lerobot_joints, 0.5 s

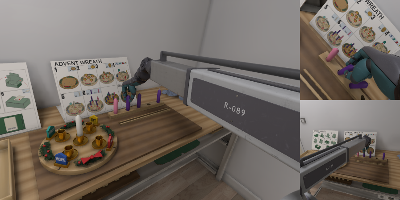R joints 12 82 239 23 -51 -39, 851 -98 99, 1 0 -100, 95 31 1, 14, tips 16 33 122, 23 61 122, 6 62 123, -8 29 71, -16 30 62. Torso joints 693. Base. Camera 126 280 493, 73 -53 -43, -54 -84 10
{"j1.pos": 11.8, "j2.pos": 82.4, "j3.pos": 238.9, "j4.pos": 22.6, "j5.pos": -50.7, "j6.pos": -39.4, "grip.pos": 15, "thumb_x.pos": 15.5, "thumb_y.pos": 32.7, "thumb_z.pos": 121.5, "index_x.pos": 23.4, "index_y.pos": 60.9, "index_z.pos": 122.5, "middle_x.pos": 5.6, "middle_y.pos": 62.2, "middle_z.pos": 122.8, "ring_x.pos": -7.9, "ring_y.pos": 29.3, "ring_z.pos": 71.2, "little_x.pos": -16.5, "little_y.pos": 30.0, "little_z.pos": 62.1, "t1.pos": 693.5, "forward.pos": 0.0, "left.pos": 0.0, "turn_left.pos": 0.0}

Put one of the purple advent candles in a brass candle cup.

{"j1.pos": 11.7, "j2.pos": 86.4, "j3.pos": 234.6, "j4.pos": 21.2, "j5.pos": -54.8, "j6.pos": -37.2, "grip.pos": 0, "thumb_x.pos": 16.2, "thumb_y.pos": 42.4, "thumb_z.pos": 118.3, "index_x.pos": 22.6, "index_y.pos": 56.1, "index_z.pos": 121.3, "middle_x.pos": 5.5, "middle_y.pos": 56.6, "middle_z.pos": 120.8, "ring_x.pos": -7.8, "ring_y.pos": 27.7, "ring_z.pos": 64.9, "little_x.pos": -16.2, "little_y.pos": 31.1, "little_z.pos": 57.6, "t1.pos": 693.5, "forward.pos": -0.1, "left.pos": -0.1, "turn_left.pos": 0.0}
